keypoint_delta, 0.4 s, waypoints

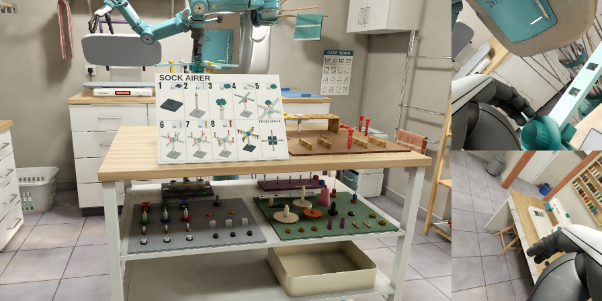R -658 -103 1927, 0 100 0, -59 0 -81, 96, tips 15 -12 123, 21 106 124, 4 106 125. L -112 13 1476, -1 100 0, 18 0 -98, 48, tips 15 -15 124, 24 -79 126, 6 -78 125. Base. Camera 1208, 1 27 96, 100 -2 0

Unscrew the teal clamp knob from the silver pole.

R500500500500500500500500500 L499500501455500518550501479t500496501i500505500m500505500
